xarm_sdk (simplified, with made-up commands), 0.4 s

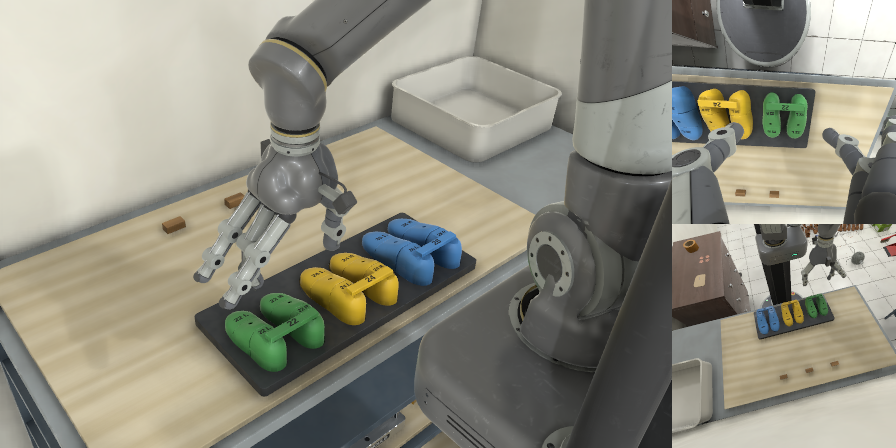R 393 152 214, 1 0 -100, -1 100 0, 108, tips 0 -67 176, 30 125 157, 0 64 178, -30 124 157. Base. Camera -168 576 781, 60 -54 -59, -64 -76 3
arm.set_servo_cartesian([393.1, 152.4, 213.6, -179.9, 0.8, -179.7])
arm.set_gripper_position(604)
arm.move_thumb(0.0, -67.4, 175.9)
arm.move_index(30.3, 124.6, 156.9)
arm.move_middle(0.0, 64.1, 178.1)
arm.move_ring(-30.3, 124.3, 157.1)
base.move(0.0, 0.0, 0.0)

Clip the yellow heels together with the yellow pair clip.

arm.set_servo_cartesian([393.7, 157.0, 215.2, -180.2, 0.7, -179.7])
arm.set_gripper_position(602)
arm.move_thumb(0.0, -66.3, 175.5)
arm.move_index(30.3, 124.6, 156.8)
arm.move_middle(0.0, 64.2, 178.1)
arm.move_ring(-30.3, 124.1, 157.6)
base.move(-0.2, 0.0, 0.0)
